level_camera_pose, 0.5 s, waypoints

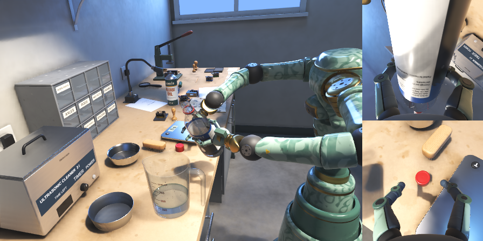R -18 457 893, -68 71 -17, -25 0 97, 52, tips 0 -32 96, 0 31 97. L 32 350 708, -73 -2 68, -58 54 -61, 54, tips 0 32 95, 0 -33 97. Camera 519, -3 41 91, 100 7 0
R495614473432571483475500597052t500500500i500500500 L508587427427498568442554439054t500500500i500500500

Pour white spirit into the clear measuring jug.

R495614473432571483475499597052t500500501 L508589428428500569432522430039t500461485i500553467
